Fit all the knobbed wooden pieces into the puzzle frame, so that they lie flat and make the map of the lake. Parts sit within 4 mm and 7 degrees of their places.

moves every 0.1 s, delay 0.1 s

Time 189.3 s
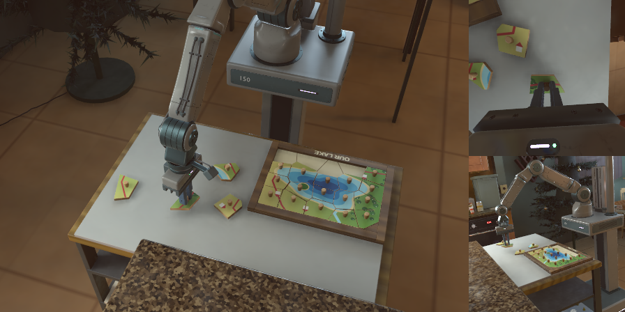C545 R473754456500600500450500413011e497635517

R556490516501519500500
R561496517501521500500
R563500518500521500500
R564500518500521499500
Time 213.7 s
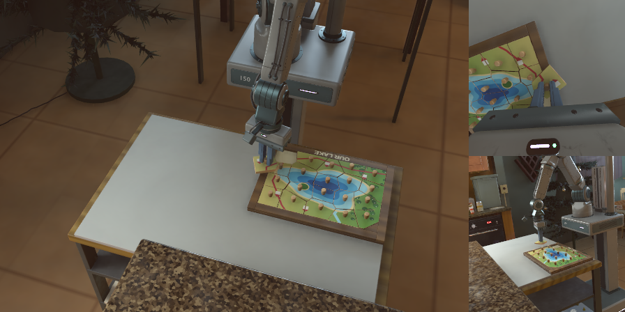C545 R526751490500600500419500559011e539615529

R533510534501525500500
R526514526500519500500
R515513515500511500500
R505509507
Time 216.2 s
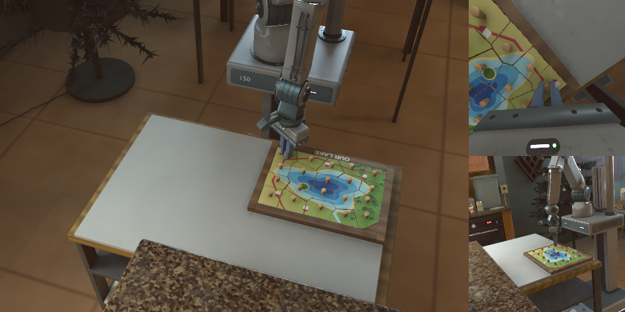C545 R536761502500600500440500580016e544618526

hold
hold
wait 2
R500494501500500500540
R500487501500500500540
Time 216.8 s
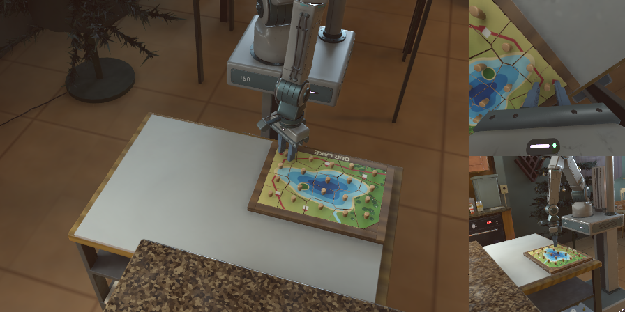C545 R536762502500600500440500580030e544618526

R500476501500500500540
R500468501500500500540
R500462502500500500531
R500460503
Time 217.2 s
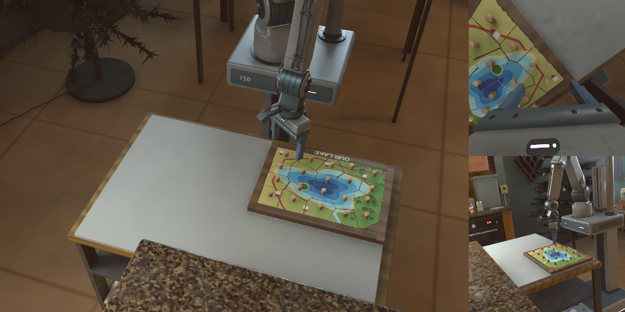C545 R536751502500600500440500580110e547610538

R500462504
R500465504
R500473503
R500482501
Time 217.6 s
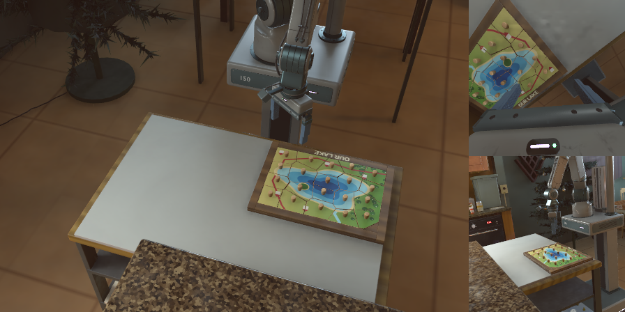C545 R536735504500600500440500580110e546603553

R500492500
hold
hold
hold
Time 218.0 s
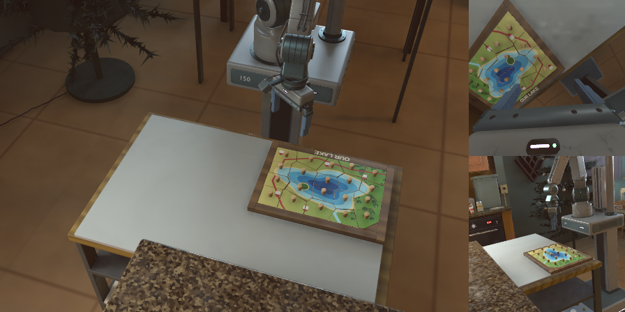C545 R536732504500600500440500580110e545602555

hold
hold
hold
hold
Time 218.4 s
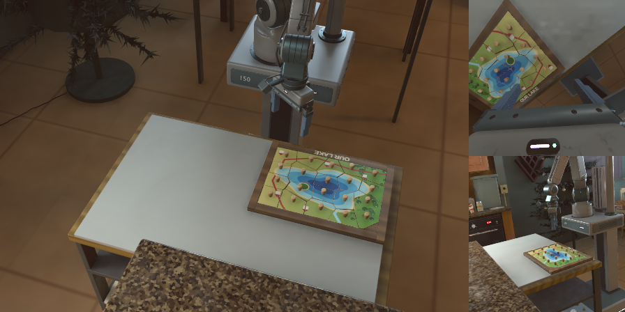C545 R536732504500600500440500580110e545602555

hold
hold
hold
hold
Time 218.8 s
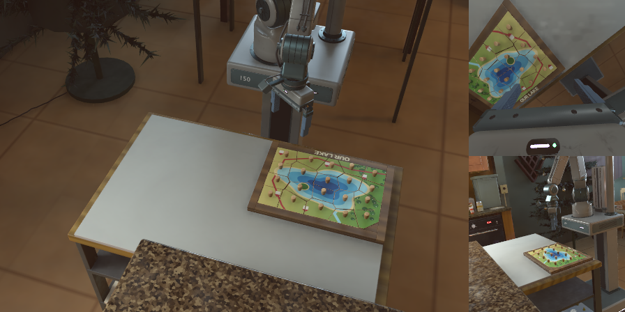C545 R536732504500600500440500580110e545602555

done
